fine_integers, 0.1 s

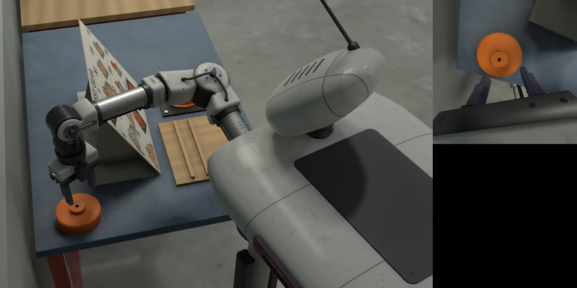R 584 349 103, -1 -2 -100, 27 -96 2, 58. Base. Camera -440 595 1208, 62 -38 -68, -51 -86 2
58350,34935,10306,30921,4302,-229,5835,0,0,0

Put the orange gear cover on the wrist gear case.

59405,35829,8076,31031,4352,-63,5835,-3,-5,-1
